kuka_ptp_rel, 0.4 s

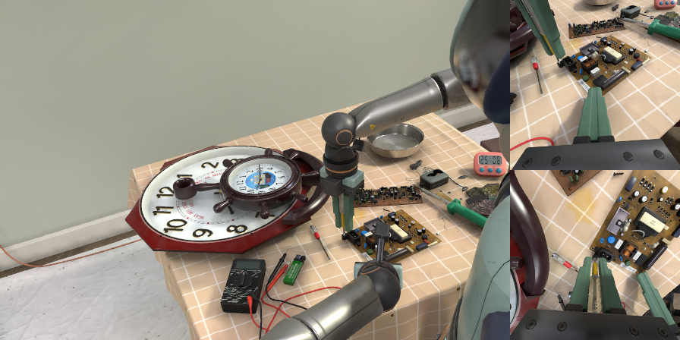R joints 92 74 -104 109 -93 79 141, 388 -367 567, 0 0 -100, -96 28 0, 12. L joints 72 -14 -113 87 19 -33 -111, 299 -302 537, 21 -80 -56, -97 -25 0, 0. Torso joints 27. Camera 115 408 1247, 44 -72 -53, -89 -44 -14

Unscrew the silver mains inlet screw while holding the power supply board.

R: PTP_REL {A1 -0.88, A2 -0.43, A3 0.35, A4 -0.89, A5 -0.04, A6 -0.33, A7 -15.76}
R: GRIP(0.0)
L: PTP_REL {A1 0.03, A2 -0.04, A3 -0.02, A4 -0.05, A5 0.08, A6 0.03, A7 -0.01}
